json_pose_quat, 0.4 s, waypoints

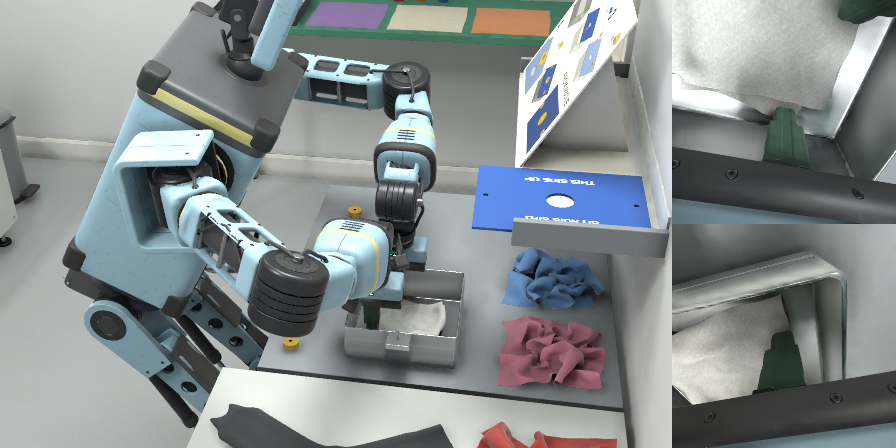R 369 -195 19, 1 13 -99, -100 6 0, 0. L 402 -94 20, 0 0 -100, -100 5 0, 0. Base. Camera 498 -1455 1041, -13 84 -53, 99 13 -2
{"right": {"position": [0.369, -0.195, 0.019], "rotation": [0.050, -0.686, 0.725, 0.044], "gripper": 0.000}, "left": {"position": [0.402, -0.094, 0.020], "rotation": [0.000, 0.690, -0.724, -0.003], "gripper": 0.000}, "base": [0.000, 0.000, 0.000]}

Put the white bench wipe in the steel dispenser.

{"right": {"position": [0.369, -0.195, 0.017], "rotation": [0.050, -0.686, 0.725, 0.045]}, "left": {"position": [0.402, -0.094, 0.017]}}
